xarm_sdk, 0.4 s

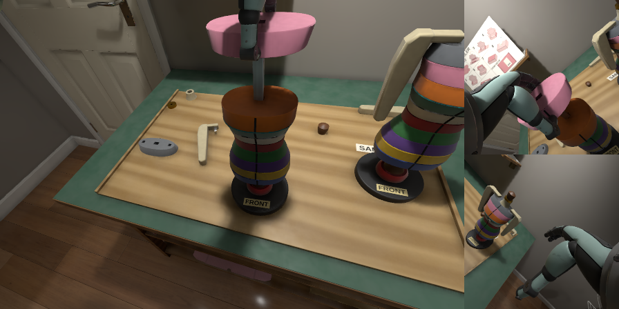R 422 -373 407, 17 2 -98, 98 8 17, 81, tips 13 -20 98, 18 98 99, 3 99 100. L 497 84 346, 20 -5 -98, -98 -6 -20, 66, tips 15 -2 94, 20 -81 104, 3 -81 109. Base. Head 18 31. Camera 244 27 443, 60 27 -75, 29 -95 -10
right.set_servo_cartesian([422.1, -373.1, 406.8, 169.9, -0.1, 94.9])
right.set_gripper_position(850)
right.move_thumb(12.8, -19.9, 98.3)
right.move_index(17.9, 98.4, 98.8)
right.move_middle(2.9, 98.8, 100.0)
left.set_servo_cartesian([496.6, 83.6, 345.6, -168.4, -3.5, -87.3])
left.set_gripper_position(697)
left.move_thumb(14.6, -2.2, 93.6)
left.move_index(19.7, -80.8, 104.2)
left.move_middle(2.9, -80.9, 109.0)
base.move(0.0, 0.0, 0.0)
head.move(18.1, 31.5)

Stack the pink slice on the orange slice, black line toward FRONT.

right.set_servo_cartesian([422.1, -373.2, 406.8, 169.9, 0.0, 94.9])
right.move_thumb(12.8, -20.0, 98.3)
right.move_index(17.9, 98.6, 98.5)
right.move_middle(3.0, 98.8, 100.0)
left.set_servo_cartesian([496.2, 83.9, 338.4, -167.8, -3.8, -87.8])
left.set_gripper_position(543)
left.move_thumb(13.1, -7.6, 92.0)
left.move_index(19.7, -67.1, 105.2)
left.move_middle(3.0, -65.8, 108.2)
base.move(0.0, -0.1, 0.0)
head.move(18.0, 31.5)
